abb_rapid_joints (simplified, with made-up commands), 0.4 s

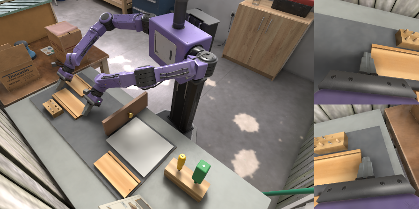R joints 82 55 72 77 -102 -21 -151, 697 -341 796, 72 19 -67, 25 -97 0, 0. L joints 92 -10 54 67 32 78 90, 621 -52 794, 72 19 -67, 25 -97 0, 0. Torso joints 697. Base. Camera 677 723 1624, -39 -55 -74, -84 55 4
T_ROB_R: MoveAbsJ [82.1,55.0,71.9,77.0,-102.3,-21.4,-151.3], v10, fine, tool0;
T_ROB_R: g_MoveTo 0.0;
T_ROB_L: MoveAbsJ [91.9,-9.7,54.2,67.1,31.7,78.2,90.2], v10, fine, tool0;
T_ROB_L: g_MoveTo 0.0;
Set_torso [697.0];
Set_base [0.0,0.0,0.0];

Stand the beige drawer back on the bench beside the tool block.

T_ROB_R: MoveAbsJ [81.4,54.6,72.1,77.9,-107.2,-21.5,-146.2], v30, fine, tool0;
T_ROB_R: g_MoveTo 0.2;
T_ROB_L: MoveAbsJ [90.1,-11.8,54.3,63.2,32.1,77.5,89.1], v40, fine, tool0;
T_ROB_L: g_MoveTo 0.4;
